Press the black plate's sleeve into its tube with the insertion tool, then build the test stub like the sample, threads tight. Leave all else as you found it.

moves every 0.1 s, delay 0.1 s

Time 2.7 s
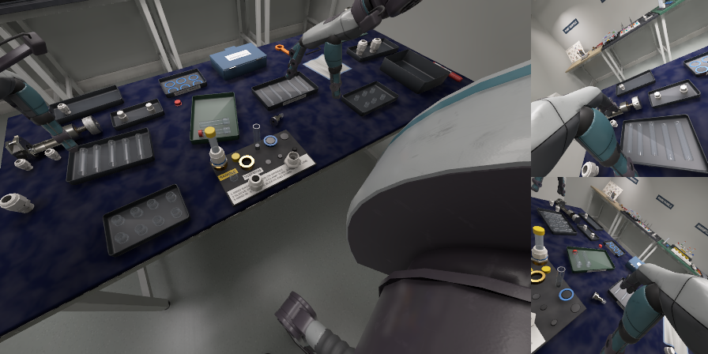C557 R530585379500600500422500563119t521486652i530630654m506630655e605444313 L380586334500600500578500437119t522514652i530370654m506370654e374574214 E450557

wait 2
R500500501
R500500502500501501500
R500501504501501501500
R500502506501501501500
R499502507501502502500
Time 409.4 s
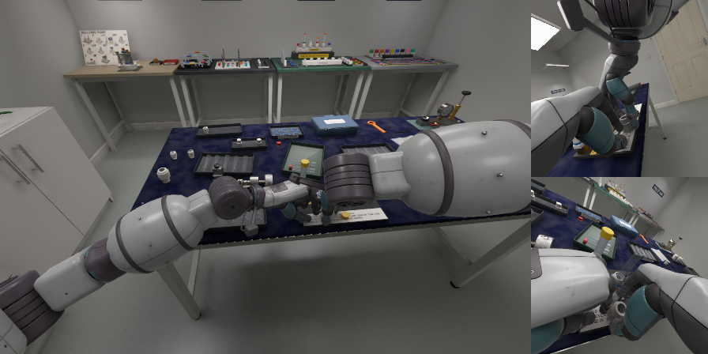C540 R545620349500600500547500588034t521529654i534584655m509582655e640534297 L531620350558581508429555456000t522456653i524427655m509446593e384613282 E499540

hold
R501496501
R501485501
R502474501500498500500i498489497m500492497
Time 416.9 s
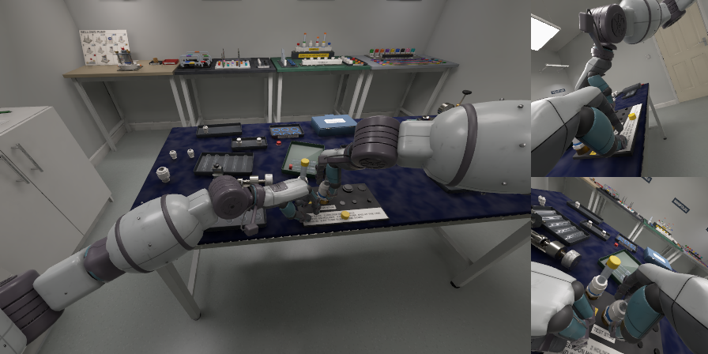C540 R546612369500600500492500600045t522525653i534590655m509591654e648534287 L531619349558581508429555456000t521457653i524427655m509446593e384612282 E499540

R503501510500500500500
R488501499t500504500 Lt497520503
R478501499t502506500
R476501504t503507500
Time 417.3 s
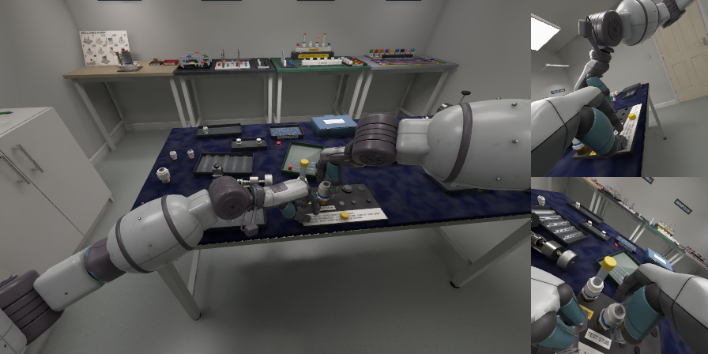C540 R546613372500600500491500600050t519521653i534590655m509591654e648534288 L531620350557581508428555456001t521457653i524427655m509446593e383612282 E499540

R486501493t504510500e494498507
R498501478t502511499e507498492
R511501481t501505499e512501485
R518500493t499499500e514501483
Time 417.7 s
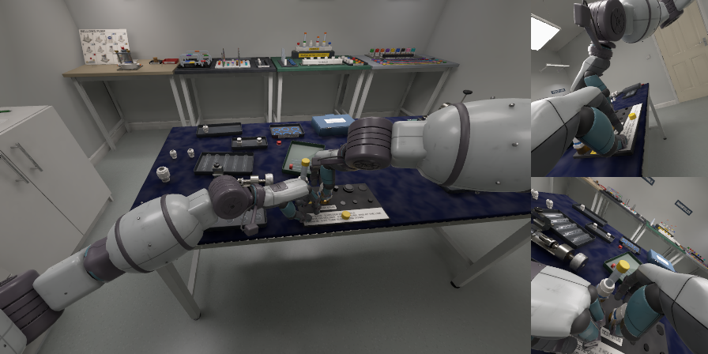C540 R542612367500600500491500600042t522528653i534590655m509591654e647533289 L531619349558581508429555456000t522456653i524427655m509446593e384612281 E499540

R522502501t499497500m500494499e512502484
R520502505t499497500m500493499e511501486
R513502517i499495499e502500498
R502502526i498494499m500500501e491499512
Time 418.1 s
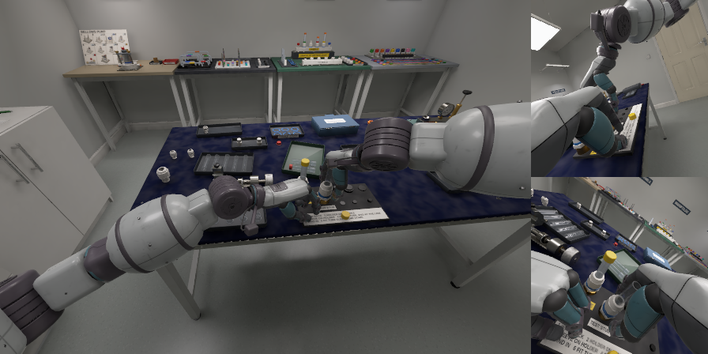C540 R550612367500600500491500600044t522526653i534593655m509589654e651533283 L531619349558581508429555456000t522456653i524427655m509446593e384612282 E499540

R490502516i499498500m500501500e488498515
R482501500m500501500
R478501499
R477502503t505506500i500501500 Lt496519503
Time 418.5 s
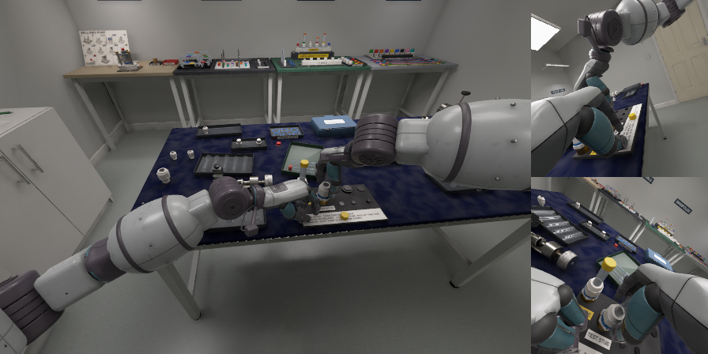C540 R546613372500600499491501600048t517521653i533590655m509590654e648534288 L531621350557581508428555456000t521457653i524427655m509446593e384612282 E499540

R486501493t506508500
R498502479t504510500e507499492 Lt498519503
R511501481t501504500
R519500493t499500500
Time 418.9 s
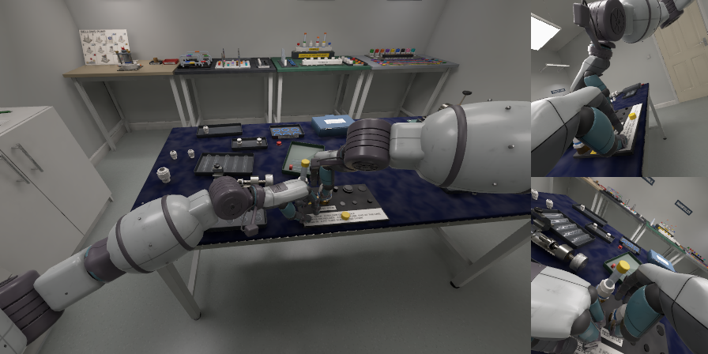C540 R542613366500600500491500600043t523528653i533590655m509593655e646533290 L531620349558581508429555456000t522456653i524427655m509446593e384612281 E499540

R523501501t498498500
R521502505i500498500m500493499 Lt496520503
R513502516e502498498
R502502526i500494500m500499500e492495511
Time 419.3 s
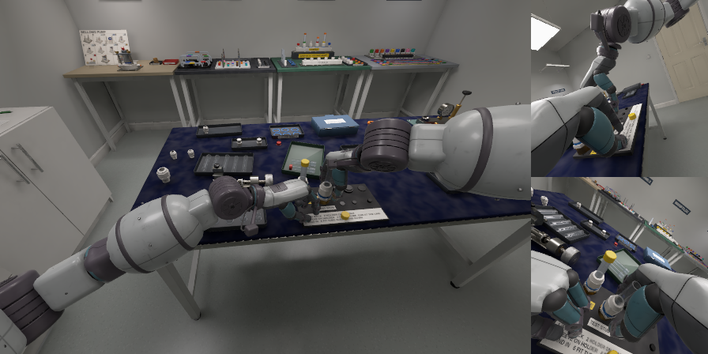C540 R550612367500600500491500600044t522526653i534593655m509590655e651534283 L531620349558581508429555456000t522456653i524427655m509446593e384612282 E499540

R490500517t500499500i500498500m500501500
R482501500
R478501498t504504500i500501500 Lt496519503
R477501503t505505500
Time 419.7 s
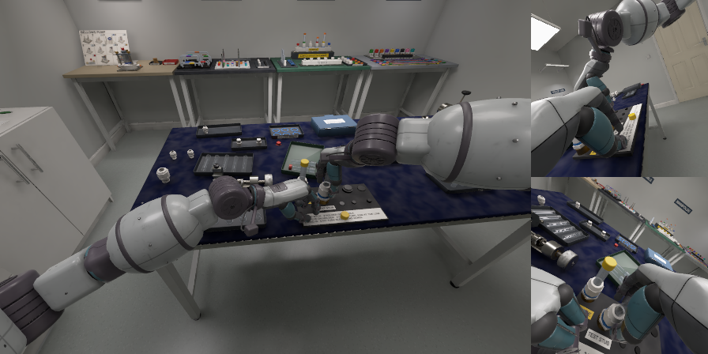C540 R546613371500600499491501600048t518521653i534589655m509590655e648533288 L531620350557581508428555456000t521457653i524427655m509446593e384612282 E499540

R486501493t505508500
R498501479t503509499e507499492 Lt498519504
R511501481t500504500e512498485
R519501493t499499500
